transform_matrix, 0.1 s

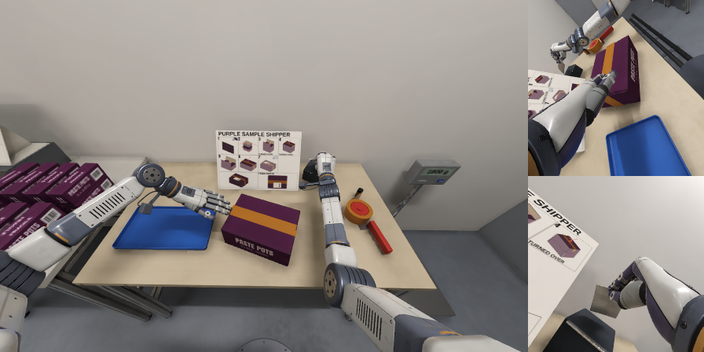R 803 -256 177, 88 -8 -47, 47 -4 88, 0, tips 15 39 124, 21 49 125, 4 51 125, -12 47 121, -27 49 109. L 501 228 146, -1 -1 -100, -8 100 -1, 29, tips 56 -104 74, 26 -143 97, 5 -153 102, -18 -145 97, -40 -123 85. Base. Head 0 43. Camera 133 0 688, 73 0 -68, 0 -100 0
right matrix: 0.089 0.471 0.877 0.803 0.996 -0.039 -0.080 -0.256 -0.004 0.881 -0.473 0.177; gripper: 0.000; thumb: 0.015 0.039 0.124; index: 0.021 0.049 0.125; middle: 0.004 0.051 0.125; ring: -0.012 0.047 0.121; little: -0.027 0.049 0.109
left matrix: -0.997 -0.082 -0.006 0.501 -0.082 0.997 -0.007 0.228 0.006 -0.007 -1.000 0.146; gripper: 0.029; thumb: 0.056 -0.104 0.074; index: 0.026 -0.143 0.097; middle: 0.005 -0.153 0.102; ring: -0.018 -0.145 0.097; little: -0.040 -0.123 0.085
base: 0.000 0.000 0.000
head: 0.000 0.749

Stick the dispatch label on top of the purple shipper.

right matrix: 0.089 0.470 0.878 0.802 0.996 -0.039 -0.080 -0.255 -0.004 0.882 -0.472 0.180; thumb: 0.016 0.052 0.119; index: 0.021 0.045 0.123; middle: 0.004 0.047 0.123; ring: -0.013 0.047 0.121
left matrix: -0.997 -0.082 -0.005 0.501 -0.082 0.997 -0.007 0.228 0.006 -0.006 -1.000 0.146; middle: 0.004 -0.152 0.102; ring: -0.018 -0.144 0.097; little: -0.040 -0.122 0.086
head: 0.002 0.749
